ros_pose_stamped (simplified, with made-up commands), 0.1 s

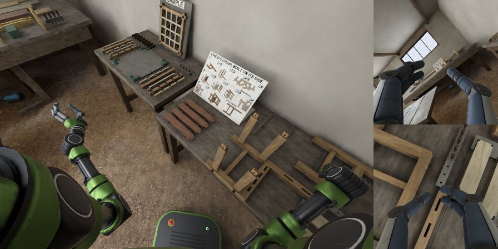R 345 -571 925, -12 -43 -89, -98 19 5, 18, tips 0 -18 145, 12 17 146, -12 17 146. L 529 684 1045, 62 73 30, 65 -26 -71, 45, tips 0 32 146, 12 -30 146, -12 -31 146. Base. Head 8 55. Camera 103 12 1630, 57 8 -82, 14 -99 0
right_pose: {position: {x: 0.3446, y: -0.5711, z: 0.9246}, orientation: {x: 0.625, y: -0.746, z: 0.129, w: 0.191}}
right_gripper: {position: 0.0184}
right_thumb: {thumb_x: 0.0000, thumb_y: -0.0185, thumb_z: 0.1453}
right_index: {index_x: 0.0115, index_y: 0.0172, index_z: 0.1465}
right_middle: {middle_x: -0.0115, middle_y: 0.0168, middle_z: 0.1463}
left_pose: {position: {x: 0.5285, y: 0.6845, z: 1.0445}, orientation: {x: -0.593, y: -0.008, z: -0.529, w: 0.607}}
left_gripper: {position: 0.0452}
left_thumb: {thumb_x: 0.0000, thumb_y: 0.0318, thumb_z: 0.1457}
left_index: {index_x: 0.0115, index_y: -0.0303, index_z: 0.1462}
left_middle: {middle_x: -0.0115, middle_y: -0.0308, middle_z: 0.1463}
base: {forward: 0.0000, left: 0.0000, turn_left: 0.000}
head: {pan: 0.139, tilt: 0.961}

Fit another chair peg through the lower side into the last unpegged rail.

right_pose: {position: {x: 0.3146, y: -0.6079, z: 0.9050}, orientation: {x: 0.575, y: -0.767, z: 0.153, w: 0.239}}
right_gripper: {position: 0.0186}
right_thumb: {thumb_x: 0.0000, thumb_y: -0.0183, thumb_z: 0.1454}
right_index: {index_x: 0.0115, index_y: 0.0178, index_z: 0.1465}
right_middle: {middle_x: -0.0115, middle_y: 0.0169, middle_z: 0.1463}
left_pose: {position: {x: 0.5288, y: 0.6838, z: 1.0447}, orientation: {x: -0.593, y: -0.008, z: -0.529, w: 0.607}}
left_gripper: {position: 0.0451}
left_index: {index_x: 0.0115, index_y: -0.0302, index_z: 0.1465}
left_middle: {middle_x: -0.0115, middle_y: -0.0306, middle_z: 0.1464}
base: {forward: -0.0001, left: 0.0002, turn_left: 0.000}
